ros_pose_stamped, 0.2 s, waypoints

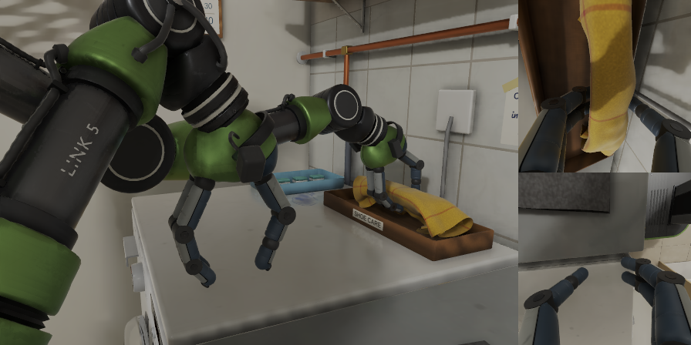R 471 125 86, -1 0 -100, -100 1 1, 45, tips 0 -32 146, 12 31 147, -12 31 147. L 874 345 46, 42 0 -91, 91 1 42, 36, tips 0 38 145, 12 -15 147, -12 -16 147. Base. Camera 363 -229 257, 35 91 -21, 93 -36 -1
right_pose: {position: {x: 0.4707, y: 0.1247, z: 0.0862}, orientation: {x: 0.705, y: -0.709, z: -0.002, w: 0.002}}
right_gripper: {position: 0.0451}
right_thumb: {thumb_x: 0.0000, thumb_y: -0.0315, thumb_z: 0.1455}
right_index: {index_x: 0.0115, index_y: 0.0305, index_z: 0.1466}
right_middle: {middle_x: -0.0115, middle_y: 0.0308, middle_z: 0.1466}
left_pose: {position: {x: 0.8740, y: 0.3447, z: 0.0457}, orientation: {x: 0.689, y: 0.693, z: 0.149, w: 0.152}}
left_gripper: {position: 0.0364}
left_thumb: {thumb_x: 0.0000, thumb_y: 0.0383, thumb_z: 0.1450}
left_index: {index_x: 0.0115, index_y: -0.0147, index_z: 0.1472}
left_middle: {middle_x: -0.0115, middle_y: -0.0157, middle_z: 0.1465}
base: {forward: 0.0000, left: 0.0000, turn_left: 0.000}

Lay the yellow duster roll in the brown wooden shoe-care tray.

right_pose: {position: {x: 0.4706, y: 0.1246, z: 0.0863}, orientation: {x: 0.705, y: -0.709, z: -0.002, w: 0.002}}
right_gripper: {position: 0.0455}
right_thumb: {thumb_x: 0.0000, thumb_y: -0.0314, thumb_z: 0.1456}
right_index: {index_x: 0.0115, index_y: 0.0304, index_z: 0.1466}
right_middle: {middle_x: -0.0115, middle_y: 0.0316, middle_z: 0.1465}
left_pose: {position: {x: 0.8667, y: 0.3445, z: 0.0404}, orientation: {x: 0.694, y: 0.699, z: 0.123, w: 0.125}}
left_gripper: {position: 0.0216}
left_thumb: {thumb_x: 0.0000, thumb_y: 0.0253, thumb_z: 0.1424}
left_index: {index_x: 0.0115, index_y: -0.0026, index_z: 0.1427}
left_middle: {middle_x: -0.0115, middle_y: -0.0046, middle_z: 0.1424}
base: {forward: -0.0001, left: 0.0000, turn_left: 0.000}
